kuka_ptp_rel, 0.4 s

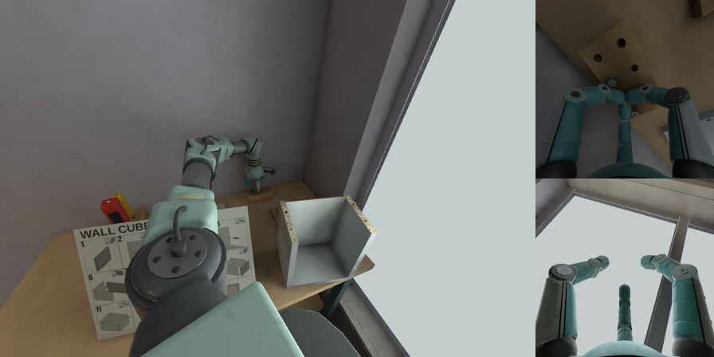R joints 16 41 -53 128 46 -136 50, 399 -300 764, 50 -43 -75, 61 79 -5, 50, tips 0 -33 147, 29 17 147, -28 16 147. L joints 82 75 -102 55 -104 85 -152, 398 689 847, 0 -1 -100, -26 -97 1, 3, tips 0 10 131, 8 -4 132, -8 -5 132. Torso joints 367. Base. Head 57 36. Camera 72 76 1418, 44 68 -59, 84 -55 0

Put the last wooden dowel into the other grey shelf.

R: GRIP(49.9)
L: PTP_REL {A1 3.26, A2 0.92, A3 -0.23, A4 1.60, A5 -3.07, A6 3.58, A7 -0.31}
L: GRIP(0.0)
